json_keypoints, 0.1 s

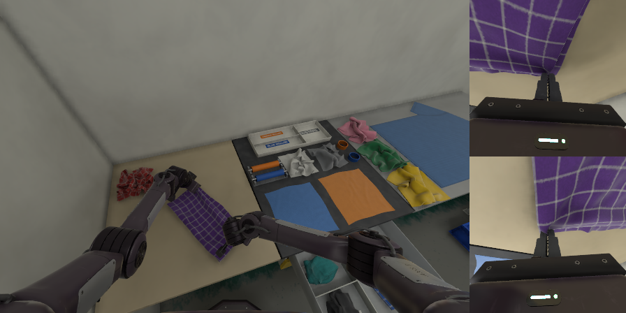R 436 -24 837, 37 -12 -92, 57 81 12, 2. L 649 197 836, 37 -13 -92, 57 81 12, 2. Base. Head 0 49. Camera 135 1 1641, 66 0 -75, 0 -100 0
{"right": {"points": [391.6, -9.9, 947.3, 430.1, -33.3, 835.6, 442.5, -15.5, 838.3]}, "left": {"points": [605.0, 212.5, 946.4, 655.2, 206.3, 837.1, 642.7, 188.5, 834.6]}, "base": [0.0, 0.0, 0.000], "head": [0.001, 0.849]}

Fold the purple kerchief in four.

{"right": {"points": [391.5, -9.9, 947.4, 429.5, -33.9, 835.5, 442.5, -15.3, 838.3]}, "left": {"points": [605.6, 212.8, 947.7, 656.3, 207.1, 838.5, 643.2, 188.4, 835.8]}, "base": [-0.1, -0.1, 0.000]}
